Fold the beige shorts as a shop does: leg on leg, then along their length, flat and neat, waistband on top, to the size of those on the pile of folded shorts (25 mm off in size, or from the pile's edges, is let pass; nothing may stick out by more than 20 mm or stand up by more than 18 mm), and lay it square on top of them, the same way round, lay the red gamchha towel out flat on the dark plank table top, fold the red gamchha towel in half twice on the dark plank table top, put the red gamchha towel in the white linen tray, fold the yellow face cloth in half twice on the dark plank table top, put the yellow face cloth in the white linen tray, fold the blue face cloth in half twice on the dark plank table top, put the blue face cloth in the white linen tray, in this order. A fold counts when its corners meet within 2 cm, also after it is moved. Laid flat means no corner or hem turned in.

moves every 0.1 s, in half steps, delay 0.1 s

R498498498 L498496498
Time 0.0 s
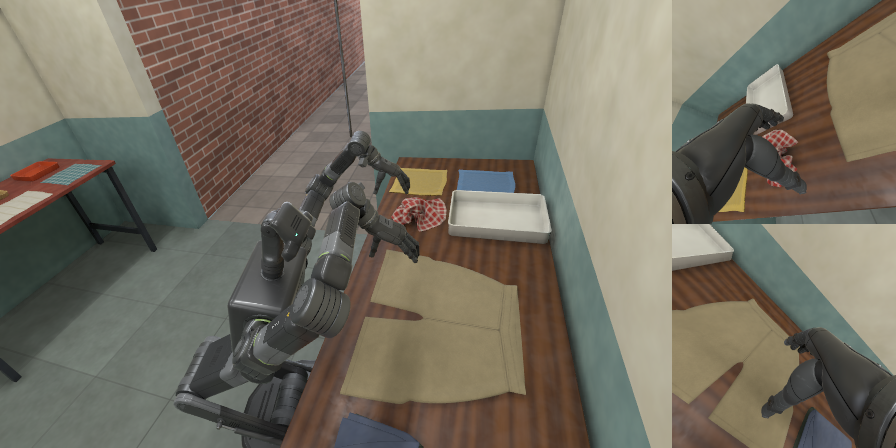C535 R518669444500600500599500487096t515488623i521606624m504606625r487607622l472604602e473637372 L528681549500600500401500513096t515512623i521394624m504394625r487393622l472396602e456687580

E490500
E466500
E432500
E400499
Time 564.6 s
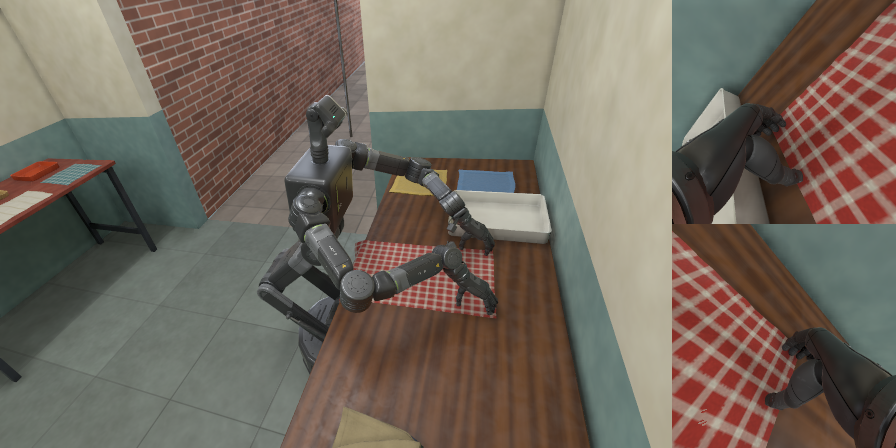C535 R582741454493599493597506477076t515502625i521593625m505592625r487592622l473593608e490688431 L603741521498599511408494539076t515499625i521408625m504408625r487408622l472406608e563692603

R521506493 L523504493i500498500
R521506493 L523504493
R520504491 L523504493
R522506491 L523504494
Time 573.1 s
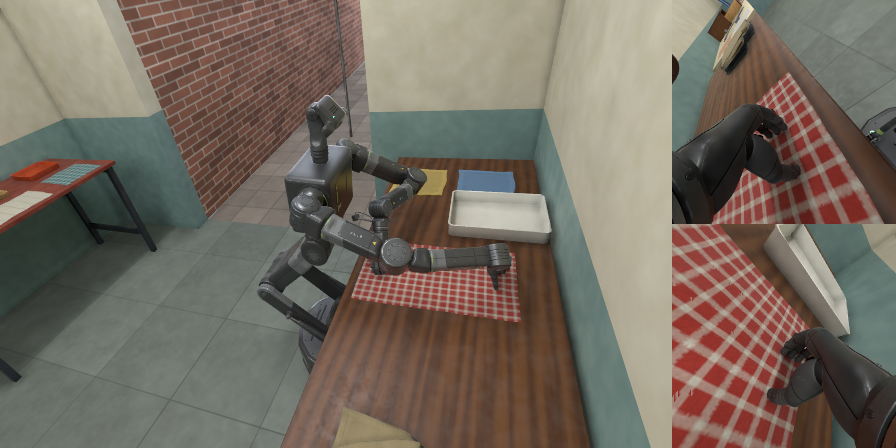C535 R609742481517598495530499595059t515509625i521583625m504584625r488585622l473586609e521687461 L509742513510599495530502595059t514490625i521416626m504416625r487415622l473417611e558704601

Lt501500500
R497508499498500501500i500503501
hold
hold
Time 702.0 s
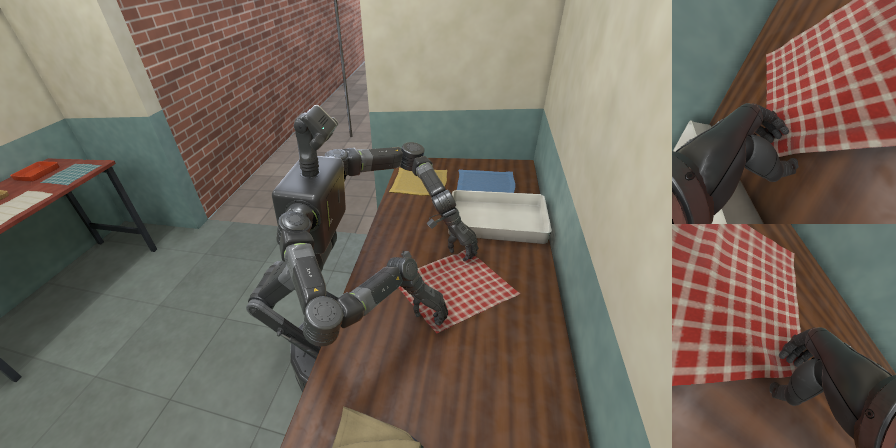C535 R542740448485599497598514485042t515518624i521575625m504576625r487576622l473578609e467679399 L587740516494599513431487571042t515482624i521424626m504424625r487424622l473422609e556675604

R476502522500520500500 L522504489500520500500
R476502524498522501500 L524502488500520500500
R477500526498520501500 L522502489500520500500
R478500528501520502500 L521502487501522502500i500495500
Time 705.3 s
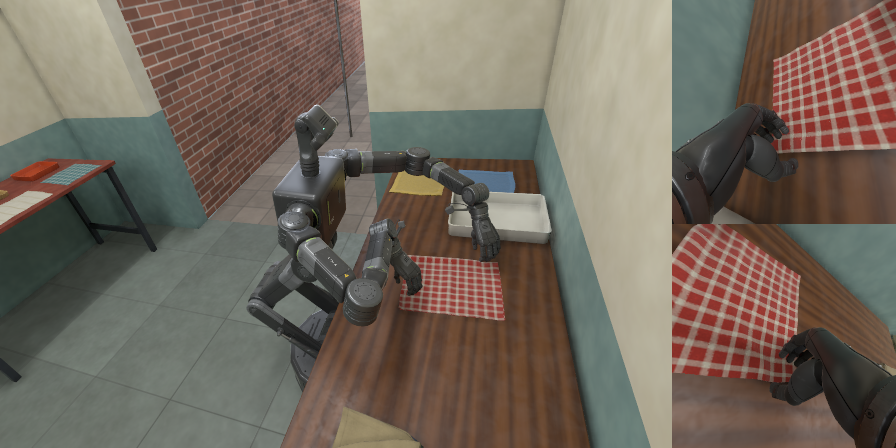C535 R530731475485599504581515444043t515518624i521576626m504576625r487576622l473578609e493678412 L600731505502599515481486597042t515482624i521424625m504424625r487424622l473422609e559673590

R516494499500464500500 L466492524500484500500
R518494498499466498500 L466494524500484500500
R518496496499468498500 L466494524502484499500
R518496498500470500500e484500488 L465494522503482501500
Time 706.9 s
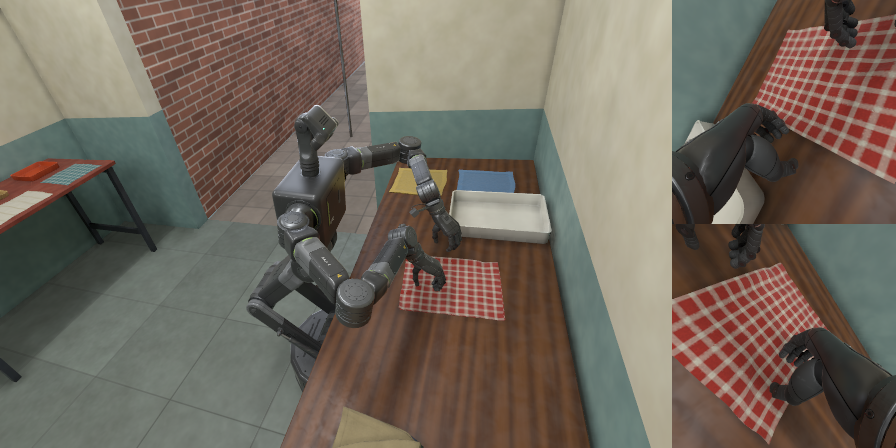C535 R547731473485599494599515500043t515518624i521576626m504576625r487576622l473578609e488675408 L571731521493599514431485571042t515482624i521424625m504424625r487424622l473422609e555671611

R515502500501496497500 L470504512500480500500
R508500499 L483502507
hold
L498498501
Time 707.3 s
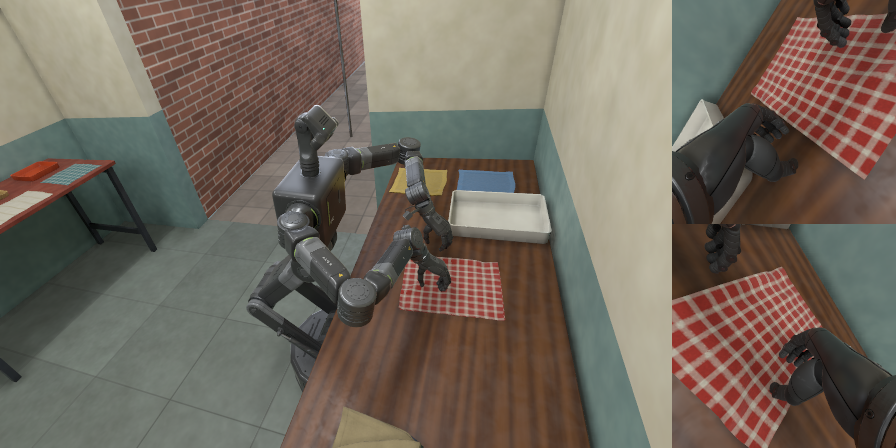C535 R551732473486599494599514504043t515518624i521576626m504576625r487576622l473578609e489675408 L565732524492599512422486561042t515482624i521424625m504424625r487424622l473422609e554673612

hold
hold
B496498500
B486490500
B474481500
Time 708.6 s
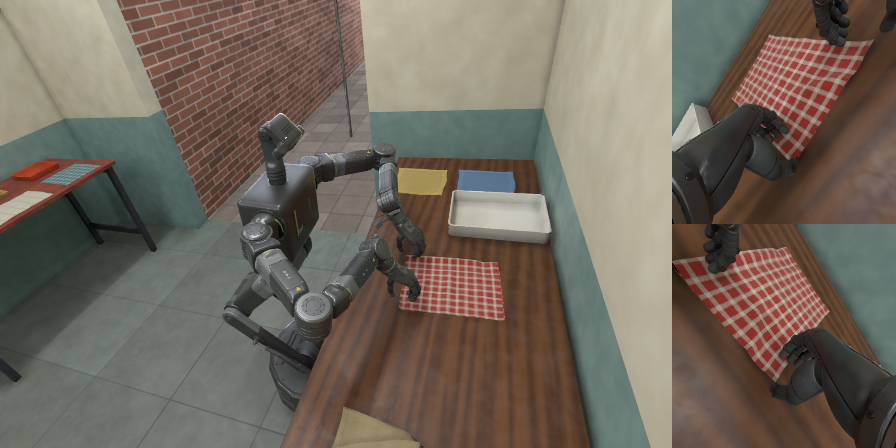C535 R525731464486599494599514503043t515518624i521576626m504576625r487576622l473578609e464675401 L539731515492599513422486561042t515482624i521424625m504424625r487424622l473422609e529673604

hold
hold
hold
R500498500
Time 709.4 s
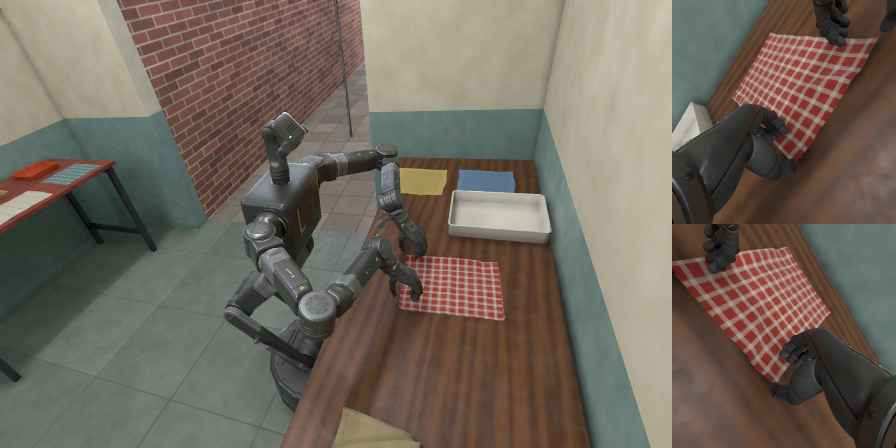C535 R526732465486599494599515503043t515518624i521576626m504576625r487576622l473578609e464675401 L540732516492599513422485561042t515482624i521424625m504424625r487424622l473422609e529673604

R498510501 L498508501
R498518501 L499518503
R499524503 L497524503
R499526503 L497526503
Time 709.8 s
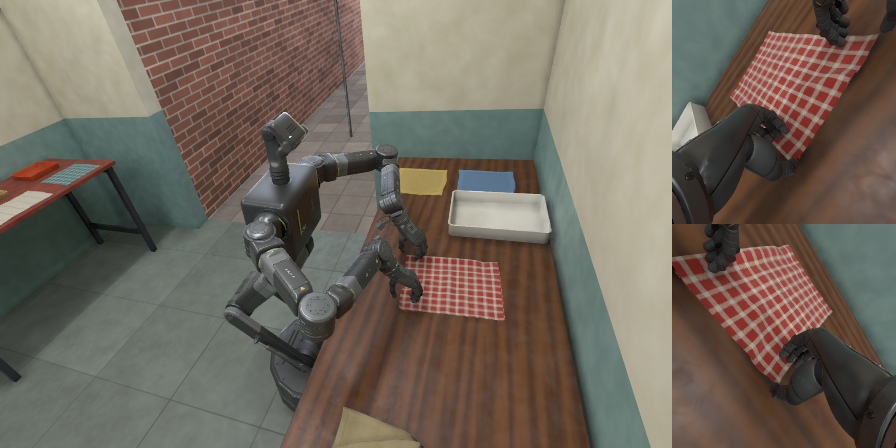C535 R526734465486599494599515503043t515518624i521576626m504576625r487576622l473578609e464676401 L540734516492599513422486561042t515482624i521424625m504424625r487424622l473422609e529674604

R499526503 L499524503499500498500
R498520501 L498520501
R498514501499500498500 L498514501
R498506501 L498506501
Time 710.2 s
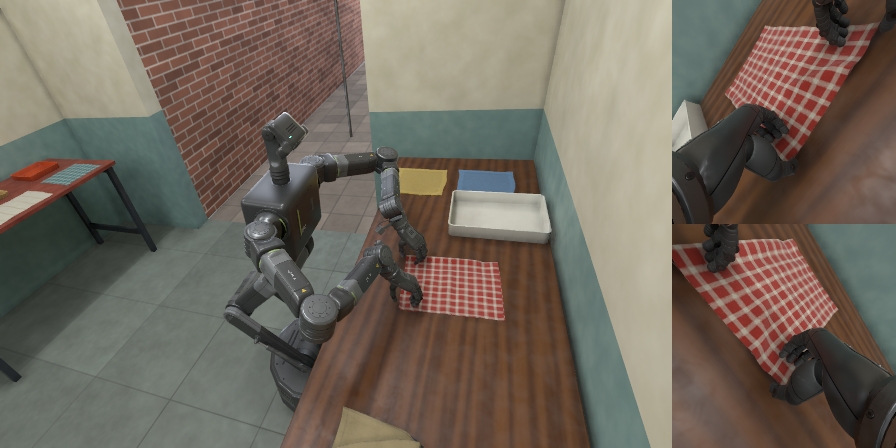C535 R526739465486599494599514503043t515518624i521576626m504576625r487576622l473578609e464679401 L540739516492599513422486561042t515482624i521424625m504424625r487424622l473422609e528677604

hold
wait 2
R498500501 L498500501
R498502501 L498502501
R498504501 L498502501
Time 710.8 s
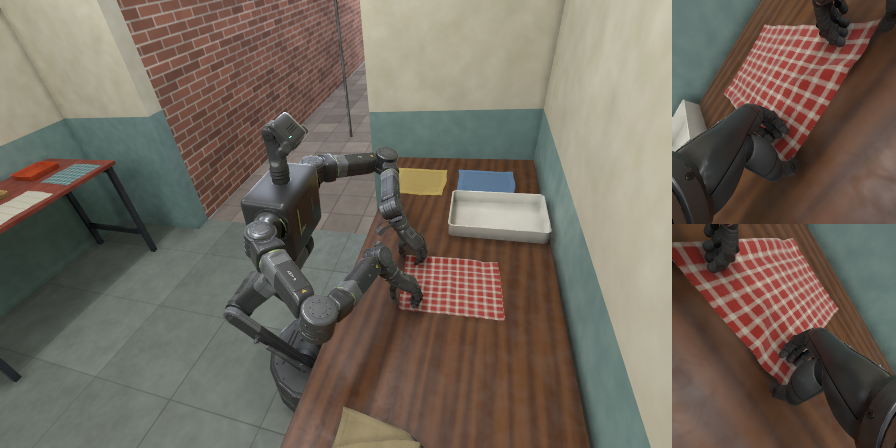C535 R526740465486599494599514503043t515518624i521576626m504576625r487576622l473578609e464680401 L540740516492599513422486561042t515482624i521424625m504424625r487424622l473422609e528677604

R498504501
L498502501
hold
L498502501
L496504501
Ri500501500
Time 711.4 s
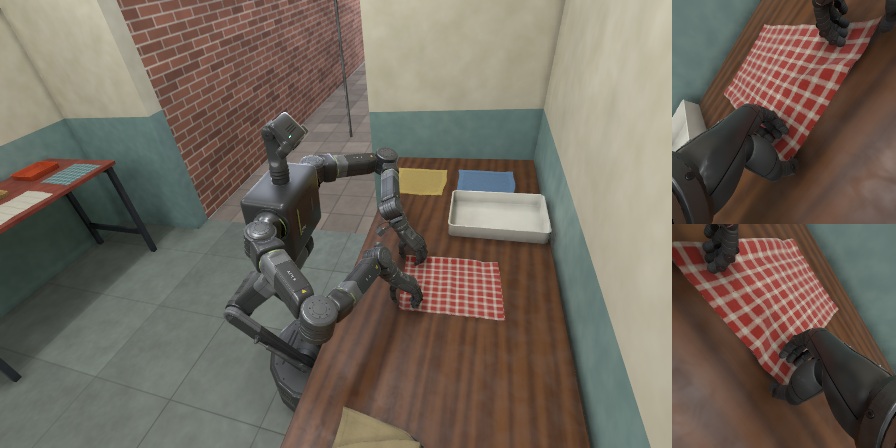C535 R526740465487599494599513503043t515518624i521575626m504576625r487576622l473578609e464680401 L540741516493599512422487561042t515482624i521425625m504424625r487424622l473422609e528678604

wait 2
Ri500501500 B497500500
B487500500
L495502504 B473500500
Li500500501 B458500500
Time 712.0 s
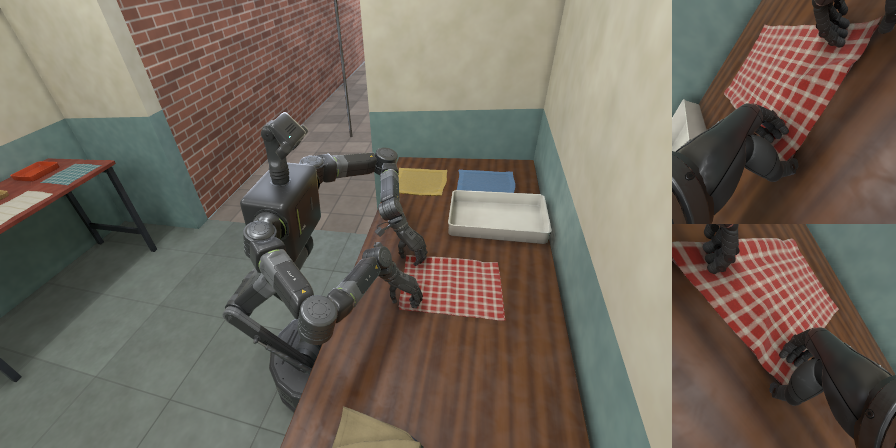C535 R526740465487599494599513503043t515518624i521576625m504576625r487576622l473578609e462680402 L539741516493599512422487561042t515482624i521424625m504424625r487424622l473422609e526678605

B448500500
Ri500499500 B441500500
Li500502500 B439500500
B440500500
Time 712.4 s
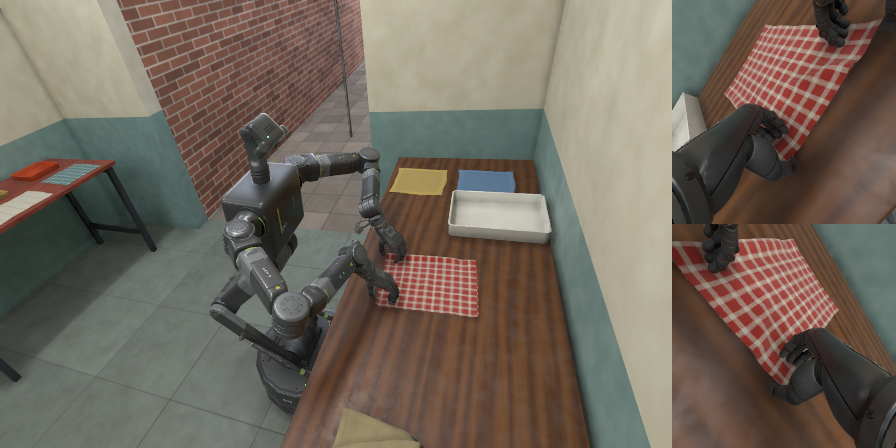C535 R504740472487599494599513503043t515518624i521577625m504576625r487576622l473578609e442680408 L518740523493599512422487561043t515482624i521423626m504424625r487424622l473422609e506678612

Ri500499500 B445500500
Ri500498500 Li501502499 B454500500
B465500500
Ri501499500 B478500500
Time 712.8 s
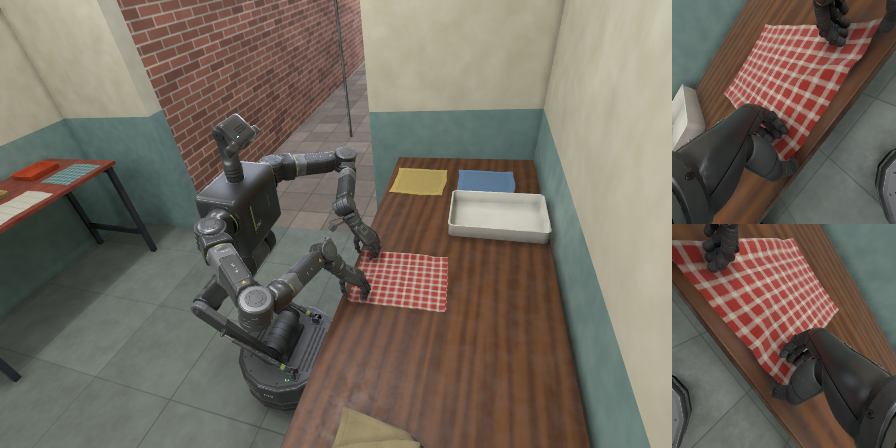C535 R481740480487599494599513503043t515518624i521576625m504576625r487576622l473578609e419680416 L494740531493599512422487561042t515482624i521424626m504424625r487424622l473422609e484678619

hold
hold
hold
Li500498501
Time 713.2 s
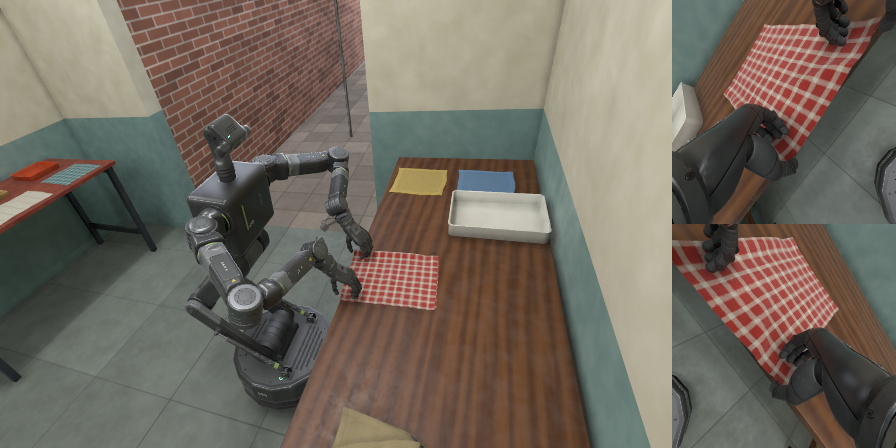C535 R476741481487599494599514503041t515518624i521573625m504575625r487576622l473578609e414680418 L489741532493599512422487561041t515482624i521427624m504424625r487424622l473422609e479678620

R496502499500500500500i500504501 Li499496501
Li499495501
Ri500504501
Ri500504501 Li500495501
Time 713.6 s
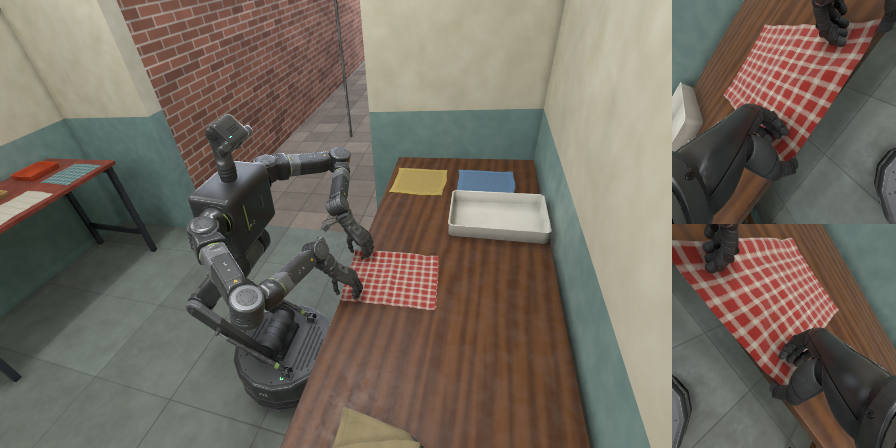C535 R476741481487599494599513504041t515518624i521573625m504576625r487576622l473578609e414680417 L490741532493599512422487562041t515482624i521427625m504424625r487424622l473422609e479678620

Ri500505501
Li500495501
Rm501501500 Li500495501
R498498501500500500500i500506500 L500498500500500500500i500495501
R496500501 L498500501i501494501
R492502502 L496502501
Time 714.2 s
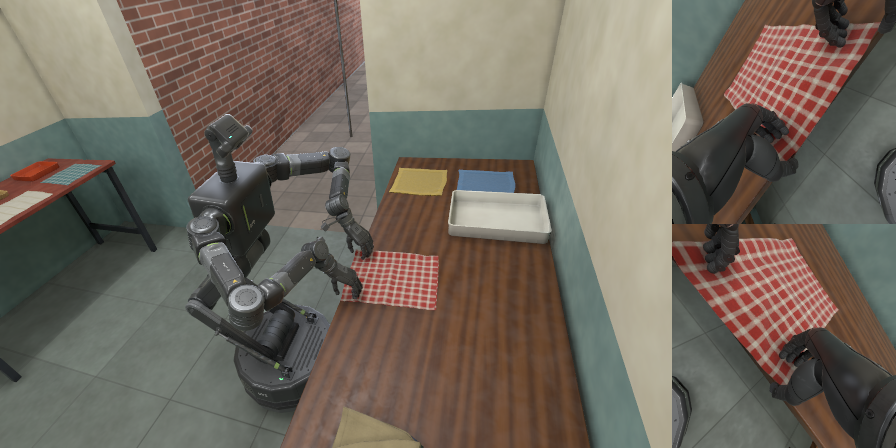C535 R476740481487599494599513504043t515518624i521576625m505577625r487576622l473578609e414680417 L490740532493599512422487562042t515482624i521424626m504424625r487424622l473422609e479678620

R489502504m499499500 L492502502
R487500504 L492502502
R485500505i500501501 L492502502
R487502504i500499501 L492500502i501499500
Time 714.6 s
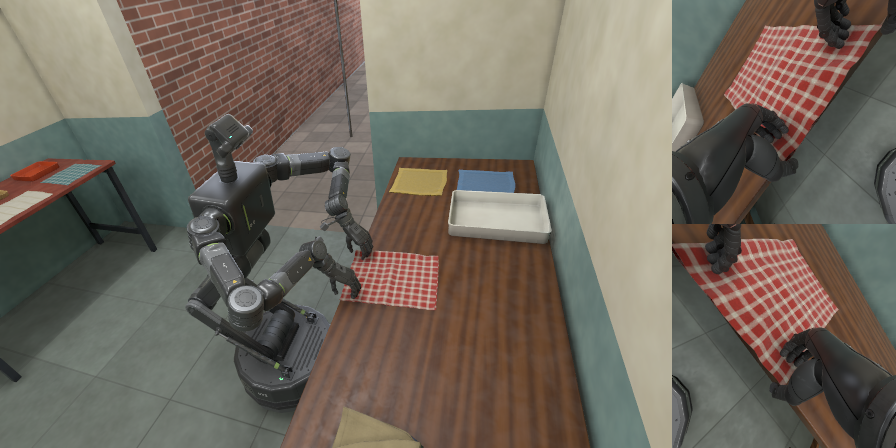C535 R475740482488599494599513504045t515518624i521580625m504576625r487576622l473578609e413681417 L489740532493599512422487562043t515482624i521422626m504424625r487424622l473422609e478678621

R487502504i500497500 L490502503
R484502503i501496500 L492502502i500501499
R484502503i501496500 L492500502
R486500502i501496500 L492500502i500502499
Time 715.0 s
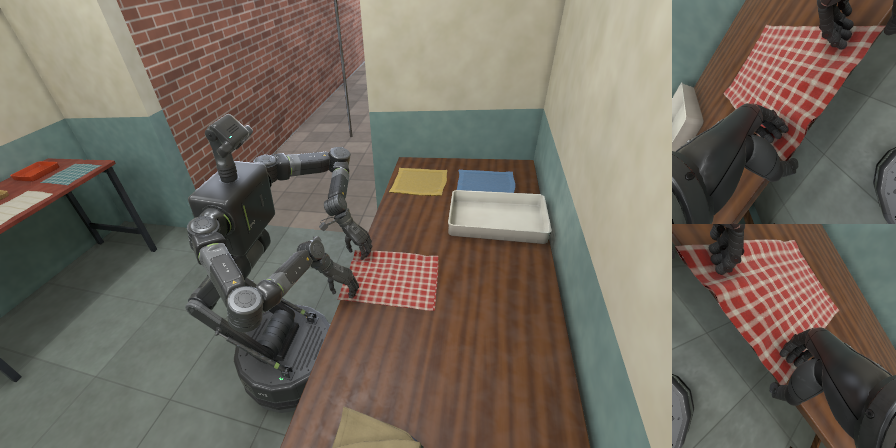C535 R473740482488599494599512504044t515518624i521579626m504576625r487576622l473578609e413681417 L488740533493599512422487562044t515482624i521421625m504424625r487424622l473422609e478678621

Ri500496500 Li500502500
Li500502500
R496500501i500497499 Li500502500
hold
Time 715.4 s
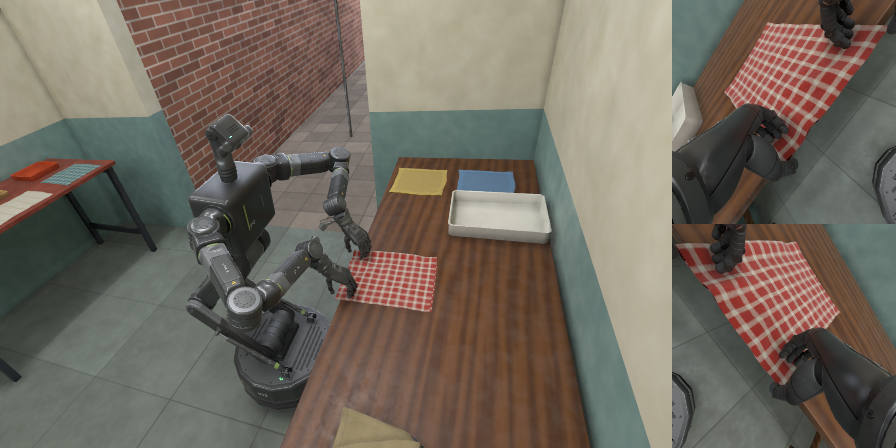C535 R472740483487599494599513504043t515518624i521575626m504576625r487576622l473578609e412681416 L487740533493599512422487562043t515482624i521423625m504424625r487424622l473422609e478678621

Li500502500
Li500501501
Ri500501500 Li500501501
hold
R498494501 L496496501
R496480501i500501500 L495482504
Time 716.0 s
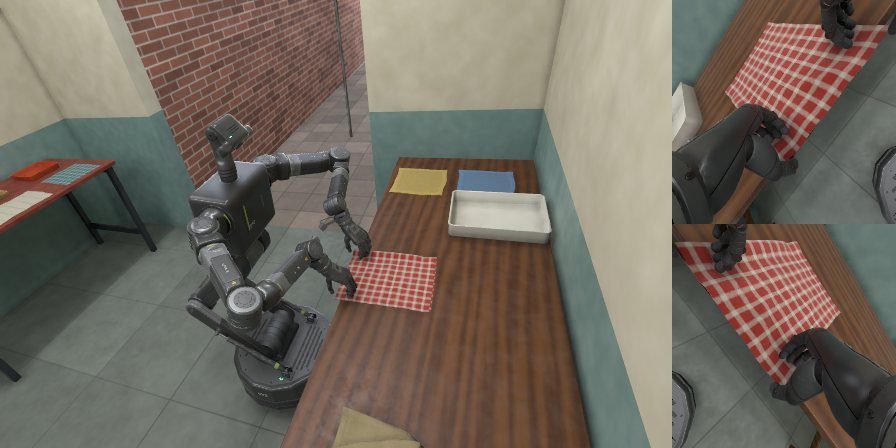C535 R471740483487599494599513504042t515518624i521574625m504576625r487576622l473578609e412681416 L487740533493599512422487562042t515482624i521425626m504424625r487424622l473422609e478678621

R492472502 L493472504
R492476502499502498500 L492476502499498498500i500499499
R490490503501504496500 L490490503497498497500
R492498501501504491500 L493498504494496494500i500499500
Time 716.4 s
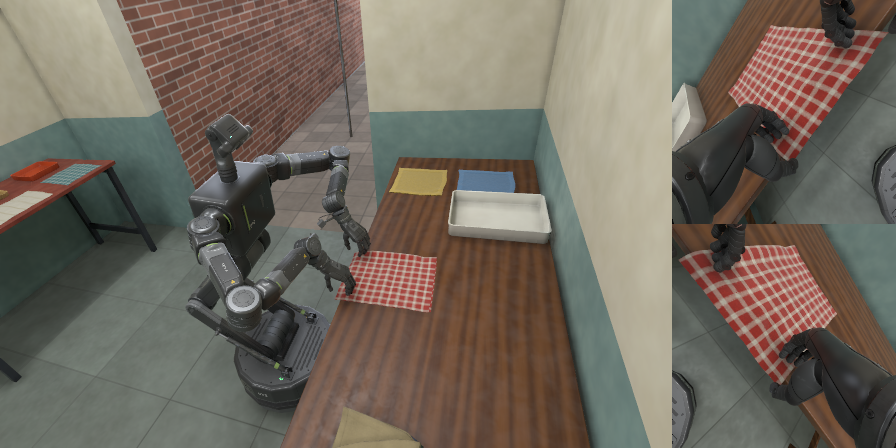C535 R470737483487599494599513503042t515518624i521575625m504576625r487576622l473578609e412680416 L487737533493599512422487561042t515482624i521425626m504424625r487424622l473422609e478676622

R490500501500506487500 L494498506493492490500
R490498503501510483500 L492498507489490487500
R490500503500512479500t500499500i500501500r500501500 L492500509488488483500t500501500r500499500
R490502501501514477500 L492502509486486482500
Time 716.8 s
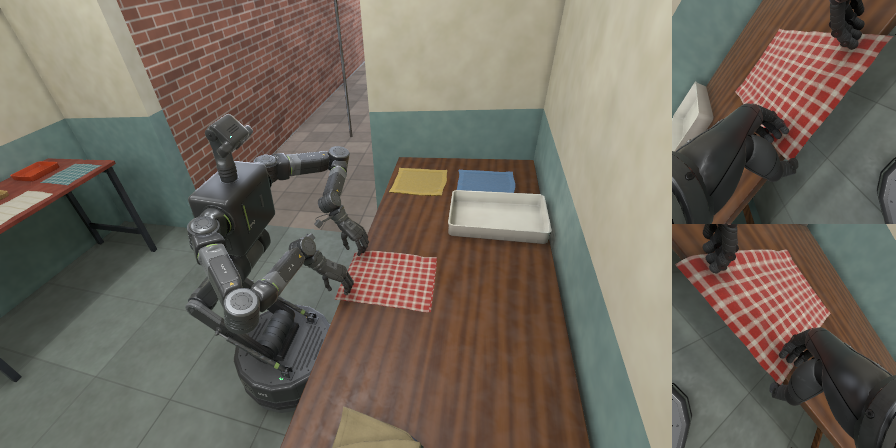C535 R469737483495600495600505499042t515518624i521575625m504576625r487576622l473578609e410681415 L486737534499600507419495558042t515482624i521424626m504424625r487424622l473422609e477678624

R490502501500514475500 L494504508485486480500
R489502499501514470500 L494502508482484476500
R490504501500514468500m500501500l500501500e486528502 L495502510481484475500m500499500l500499500
R490504501500516468500 L492504509481484475500
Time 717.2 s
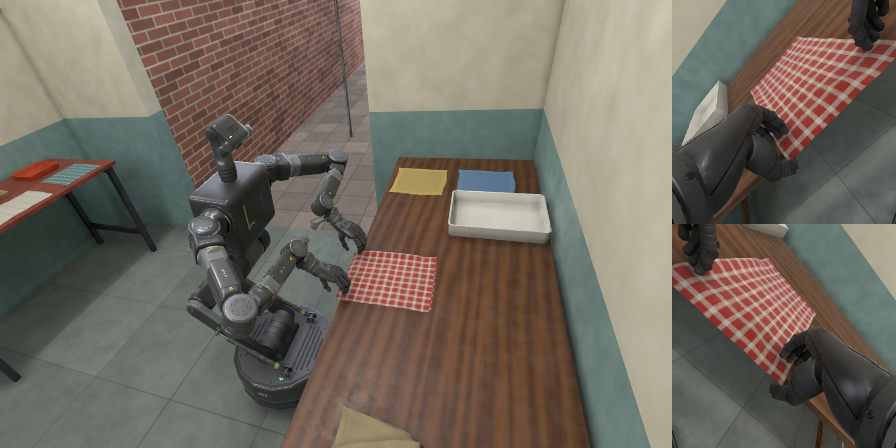C535 R468737483512599495599488490044t515517624i521576625m504576625r487577622l473578609e407687415 L485737535512599497414512550043t515482624i521424626m504424625r487423622l473422609e474683627

R492504502498514469500 L492504509481486475500e485532505
R492504502498514469500 L494504508483486472500e486534502
R492506502498512467500 L494504506483488472500e485536500
R492506501498510467500 L493506504483490474500e484538497
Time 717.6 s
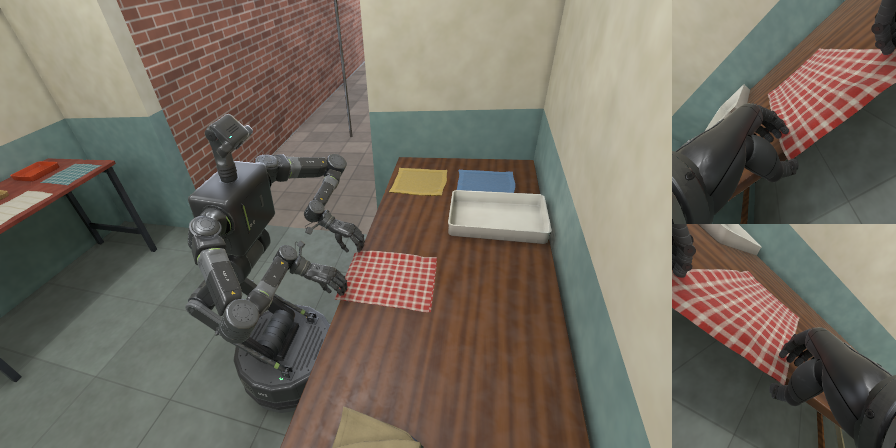C535 R468738483532594493592467480044t515517624i521576625m504577625r487577622l473579609e405693416 L485738537530594487414533538043t515482624i521424626m504423625r487423622l472421609e471690628

R492506501497508470500 L493504504485490473500
R492504501497508472500 L495504504485492473500
R492506502495506472500 L495506504488494475500
R494508502495504472500 L495508504490498474500
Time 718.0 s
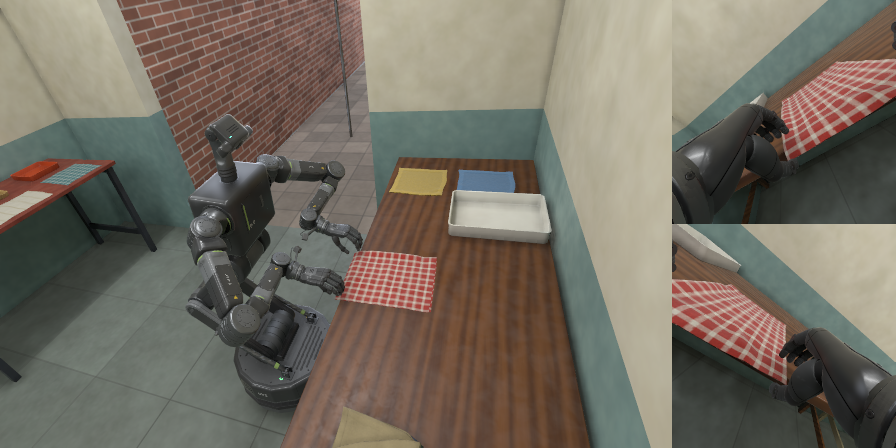C535 R467739483551585489582448475044t515517624i521576625m504577625r487577622l473579609e402700419 L484739537548585479419552527043t515482624i521424626m504423625r487423622l472421609e468698628

R494510502493502471500 L492510502491498471500
R494510502490500470500 L492512502488500470500e487528492
R492512502490500468500e497524516 L492512502490500468500e488526489
R492514502489500466500e499524517 L494514502489500466500e487526487
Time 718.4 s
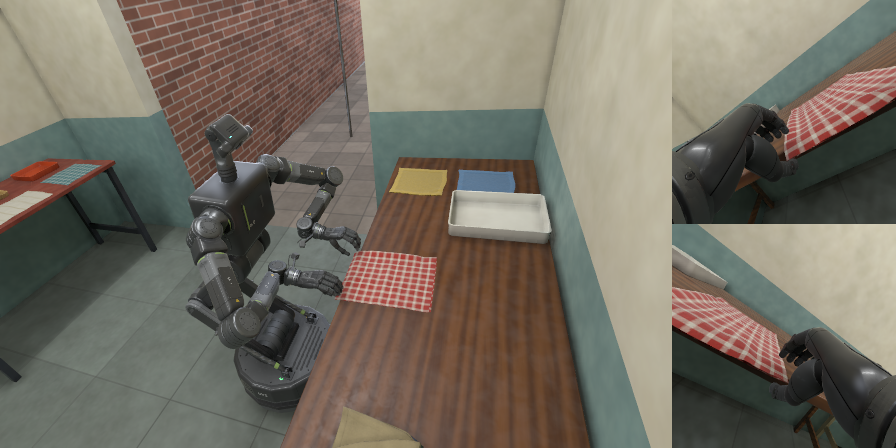C535 R466740484566573484569432476044t515517624i521576625m504577625r487577622l473579609e400706422 L484740538563573474430568522043t515482624i521424626m504423625r487423622l472421609e465704627

R494516502489500466500 L494516500489500466500e486530483
R494516502490500468500 L494516500490500468500e485532486
R496514501490500470500e485532519 L494514502490500470500e479534492
R495514504489498472500e475536519 L494514502491500471500e473534496
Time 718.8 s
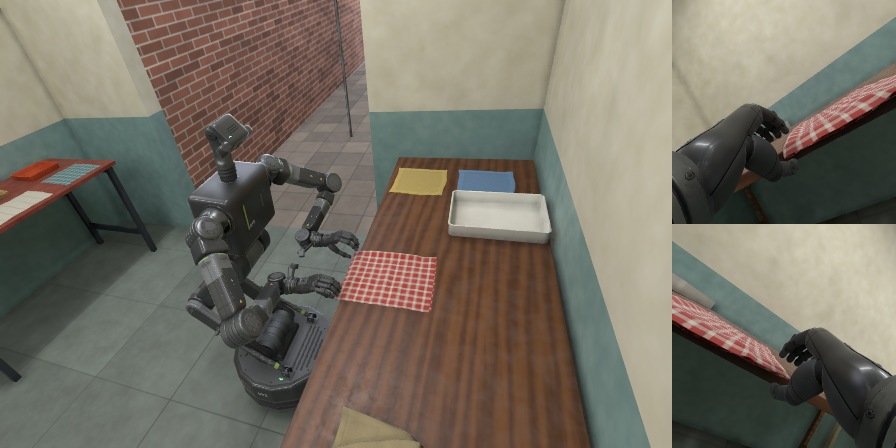C535 R466743484581555479552417482044t515517624i521576625m504577625r487577622l473579609e400711425 L483743538578555470448584516043t515482624i521424626m504423625r487423622l472421609e462709624

R494512502490498476500e470534518 L496512501492500475500e477528495
R496510501493500479500e477528514 L498510501495500478500e482522495
R501508497495500485500e485520511 L500506500497500484500e484518497
R508502498497500490500 L508502498497500490500
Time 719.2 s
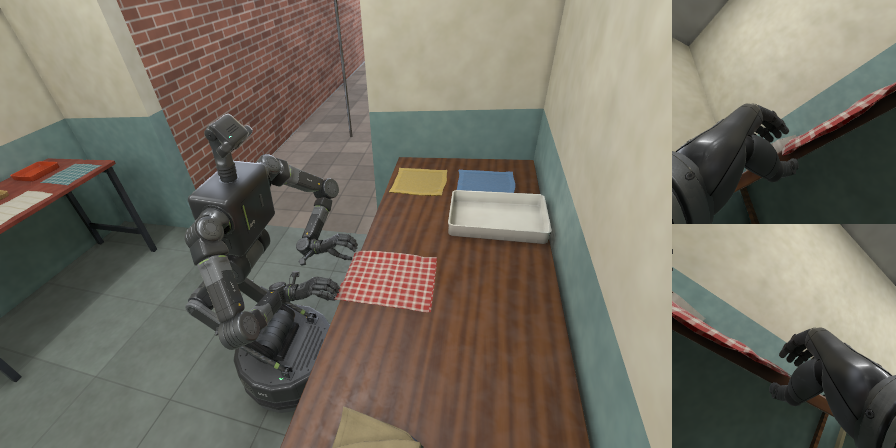C535 R465745484589539477537408488044t515517624i521576625m504577625r487577622l473579609e395718429 L483745538586539467463592512043t515482624i521424626m504423625r487423622l472421609e458715623

R517496494 L517496494e494504502
R529490491 L530490490
R534488489 L533488491
R523490493 L523490493
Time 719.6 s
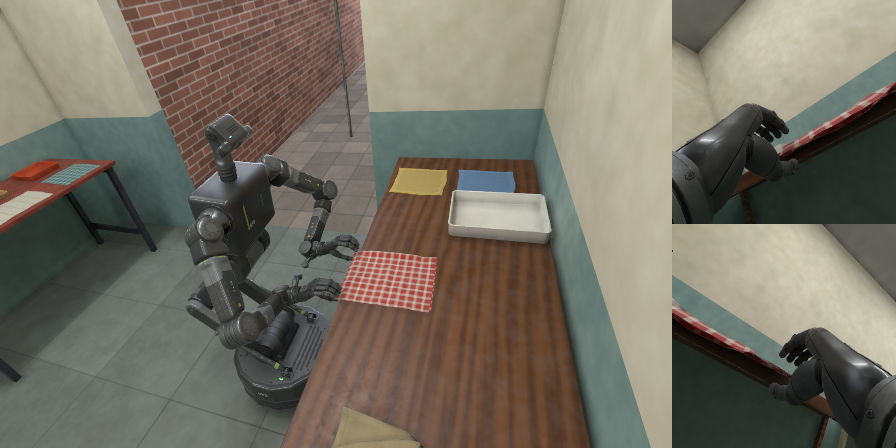C535 R468745483591534476533406489044t515517624i521576625m504577625r487577622l473579609e395718429 L486744537588534466467594510043t515482624i521424626m504423625r487423622l472421609e457716623

hold
hold
hold
Rt500501500r500499500l500499500 Lm500501500r500501500l500501500
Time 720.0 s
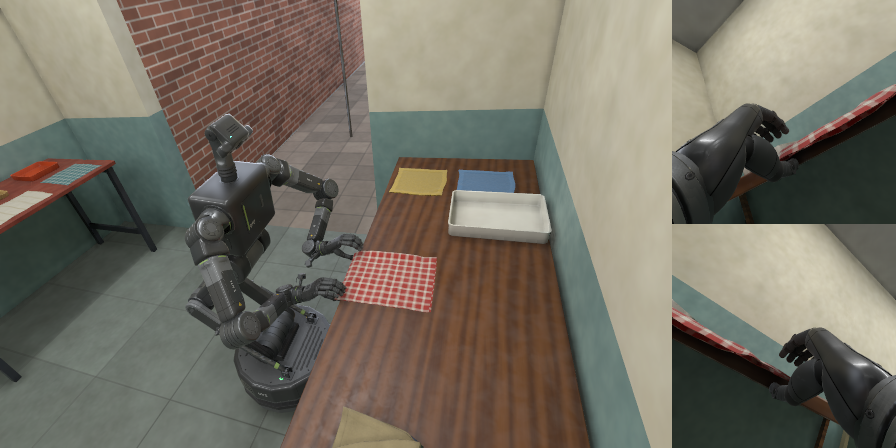C535 R471743482591535476533406489044t515517624i521576625m504577625r487577622l473579609e396717429 L489743536588535466467594510043t515482624i521424626m504423625r487423622l472421609e458715623

Rt501506499i500498500m500498499 Lt500499500i500501500
Rt500503500m500497500r500496500l500497500 Lt500496500i500504500m500503500r500504500l500503500
R498500501t500506500i500497500r500497500l500497500 L498500501t501494500m500501500l500503500
Rt500498501i500501501m500500501l500499500 Lt500501500i500501500l500502500
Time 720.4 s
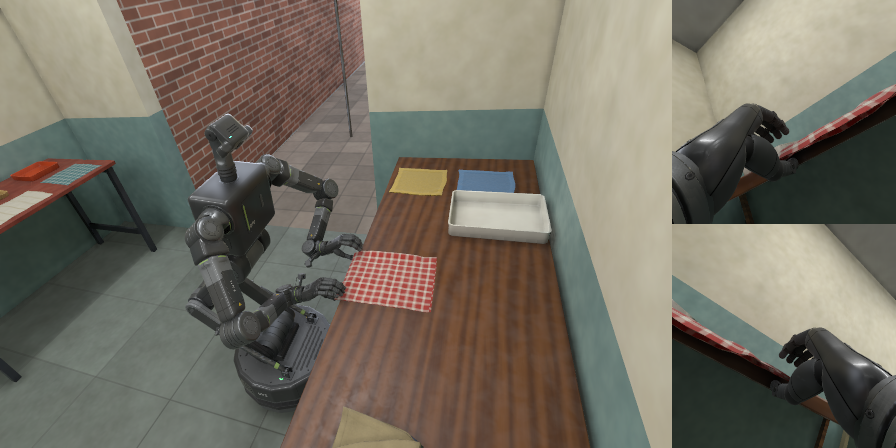C535 R471743482591535476533406489038t515521624i521574625m504575625r487574622l473577609e396717429 L489743536588535466467594510039t515480624i521427626m504425625r487426622l472423609e458715623

R498500501t500502500i500496500m500496500r500497500l500496500 L498500501t500497500i500503500m500505500r500503500l500504500
R498500501t500504500i500495500m500495500r500494500l500495500 L498500501t500497500i500506500m500505500r500505500l500505500
Ri500495500m500494500 L498502501499500498500m500505500l500505500
R498500501t500504500i500496500m500495500r500494500l500495500 L496500501t500496500i500506500m500505500r500505500l500505500
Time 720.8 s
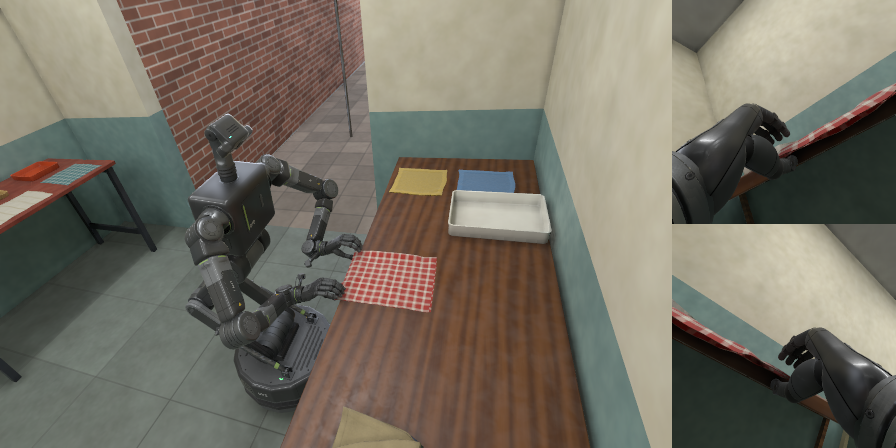C535 R471744482591535476533406489031t515524624i521570625m504570625r487569622l473572609e396717429 L488744536588534466467594510031t515477624i521432626m504430625r487431622l472428609e457715623

R498500501499500498500t500503500i500495500m500495500l500495500 L496500501m500505500r500504500l500504500
R496500501t500503500i500495500m500494500r500495500l500495500 Lt500496500i500505500m500505500r500505500l500505500
Rt500504500i500495500m500495500l500495500 L498500501t500496500m500505500r500504500l500504500
R497500499t500504500i500495500m500494500r500495500l500495500 Lt500496500i500505500m500505500r500505500l500505500
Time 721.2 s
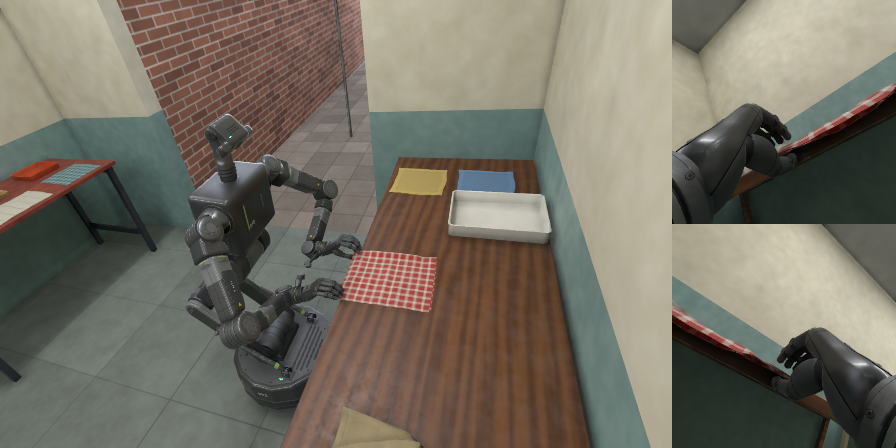C535 R470744483591534476532406489021t515528624i521564625m504563626r487563622l472566609e396718429 L488744536588534466468594510021t515473624i521437626m504436625r487436622l472434609e457716623

Rt500504500i500495500l500496500 L497500499t500496500m500505500l500504500
R498500501t500504500i500495500m500495500r500495500l500495500 L497500499500502500500t500496500i500505500m500505500r500505500l500506500
R498500501t500504500i500495500l500496500 L498500501t500496500m500505500
R498500501t500504500 Lt500496500m500503500
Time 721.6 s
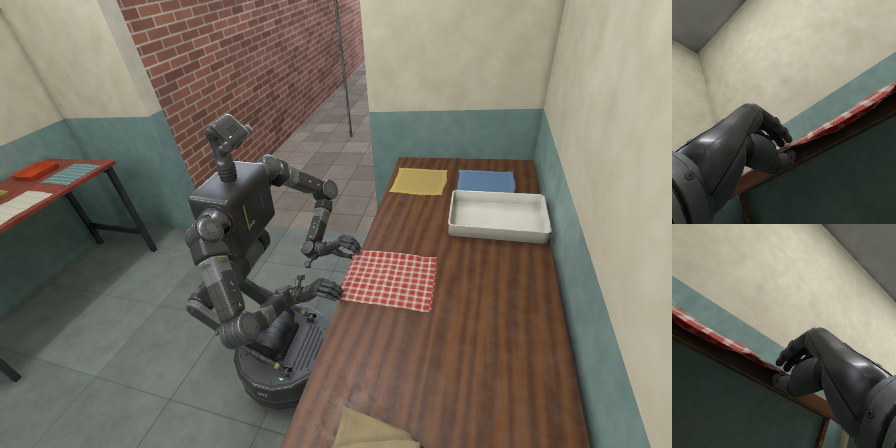C535 R470744483591534476532406489009t516533624i521558626m504557626r487558622l472560609e396718429 L487744536588534466468594510010t516468624i521443626m504442625r487442622l472440609e457716623

Rt500503499i500497499m500498499r500497500l500497500 Lt499496500
Rt501512496i499493497m501495498r500493500l500493500 Lt500496499i500504499m500501500r500503500l500502500
Rt502522491i499488495m501492497 L498500501t501484494i499511496m500505498r500508500l500507500
Rt504530484i499483492m501490495 Lt503473487i499517493m500509496
